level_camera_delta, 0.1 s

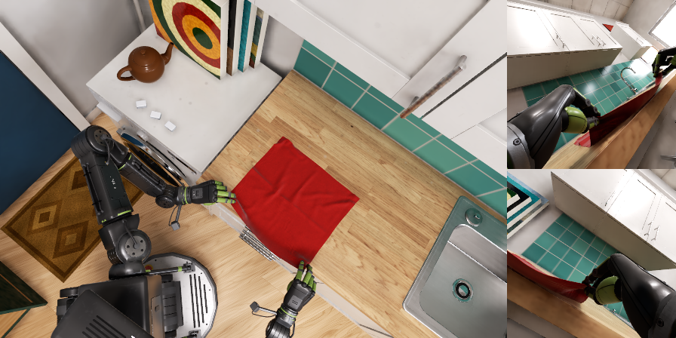R 284 1124 14, 43 38 82, 18 -92 34, 0, tips 14 40 124, 26 48 125, 3 46 125, -10 43 56, -22 42 51. L 38 1124 237, 90 44 5, -44 90 0, 0, tips 15 -39 125, 24 -49 125, 7 -50 127, -10 -43 56, -22 -42 51. Camera 2083, 10 95 29, 99 -10 0

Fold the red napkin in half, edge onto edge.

R498469508495503503500t503518493i495491496m502493496r500500500l501499501 L514467522499504509500t502479492i496508497m498511494r500499500l500500500
